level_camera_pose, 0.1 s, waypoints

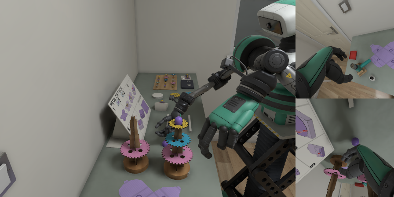R 34 640 935, -84 12 -53, 14 99 1, 23, tips 15 27 125, 23 66 125, 7 66 125, -10 40 66, -21 39 59. L 161 344 427, -1 100 2, 88 0 48, 59, tips 15 -10 124, 24 -84 126, 6 -84 126, -10 -40 66, -21 -39 60. Base. Camera 751, -1 44 90, 100 3 0
R508660484416512447514599501023t500500500i500500500m500500500r500500500l500500500 L540586357499600502588500548059t500500500i500500500m500500500r500500500l500500500 B500500500

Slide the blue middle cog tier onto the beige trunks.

R517656500410524465527596498023t500501500l501500499 L540586357500600501587499548059t500501500l500500498 B500501501
